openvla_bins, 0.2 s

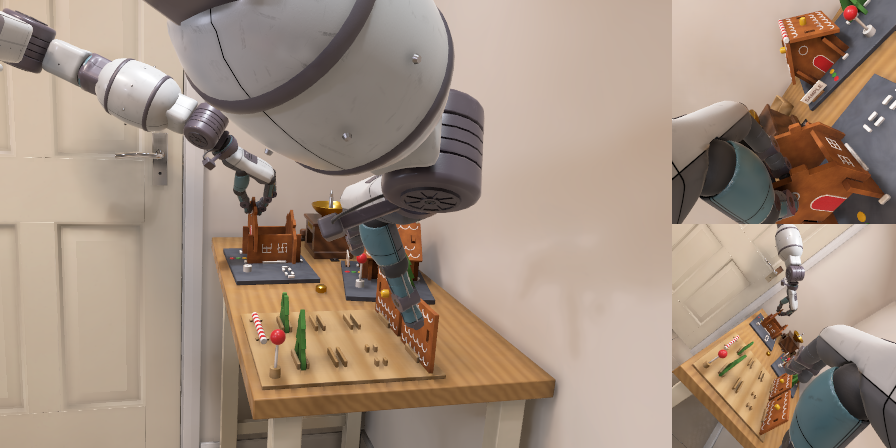R 58 59 748, 17 78 61, -35 -53 77, 119, tips 21 -14 152, 30 130 154, 6 130 155. L -207 -44 1619, -12 78 62, -97 3 -22, 3, tips 22 -45 153, 30 -69 155, 6 -69 155. Base. Camera 480, 6 -97 -22

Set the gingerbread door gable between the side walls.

128 128 128 128 128 128 255 128 128 128 128 128 128 128 128 128 127 142 131 128 128 128 0 128 128 128 128 128 128 128 128 128 128 128 128
